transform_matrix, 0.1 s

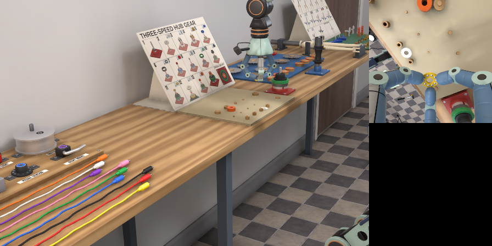R 430 110 94, 1 0 -100, 68 -74 0, 21, tips 0 -20 132, 16 9 132, -15 9 132. Base. Camera -612 1503 551, 67 -66 -33, -71 -70 -4
matrix: 0.735 0.678 0.006 0.430 0.678 -0.735 0.000 0.110 0.004 0.004 -1.000 0.094; gripper: 0.021; thumb: 0.000 -0.020 0.132; index: 0.016 0.009 0.132; middle: -0.015 0.009 0.132
base: 0.000 0.000 0.000

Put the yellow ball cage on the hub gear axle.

matrix: 0.736 0.677 0.002 0.443 0.677 -0.736 -0.004 0.054 -0.001 0.004 -1.000 0.115; gripper: 0.007; thumb: 0.000 -0.018 0.131; index: 0.013 0.007 0.129; middle: -0.011 0.006 0.130
